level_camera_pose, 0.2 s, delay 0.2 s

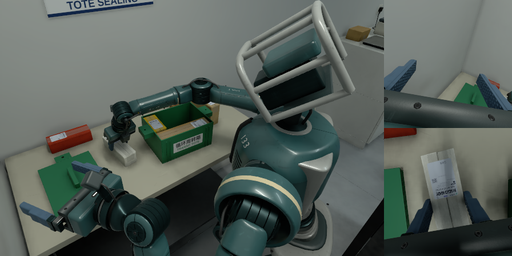R -280 709 821, -25 93 26, 73 0 69, 55. L -253 405 341, -91 7 40, 41 4 91, 110. Base. Camera 763, 2 60 80, 100 -3 0
R430677455475593526573500569055 L437601335409507540541504591110 B500500500

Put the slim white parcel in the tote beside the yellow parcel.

R430677455475593526573500569051
